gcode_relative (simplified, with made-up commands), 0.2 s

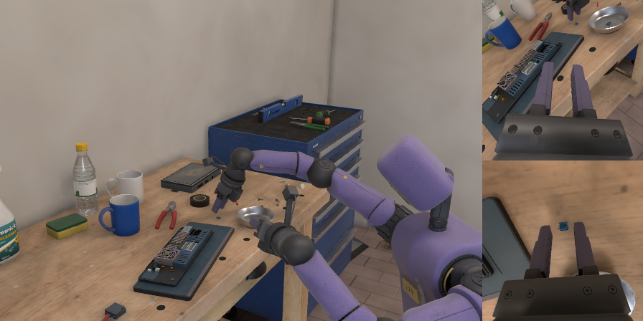R 480 -464 920, 31 -31 -90, -71 -71 0, 24. L 454 -133 1018, 14 -98 -14, -89 -7 -45, 19. Camera 747 848 1518, -23 -92 -32, -97 24 1

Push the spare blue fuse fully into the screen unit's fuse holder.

T1 G91 G1 X2.8 Y-2.9 Z-4.9
T2 G91 G1 X-0.3 Y0.2 Z0.1
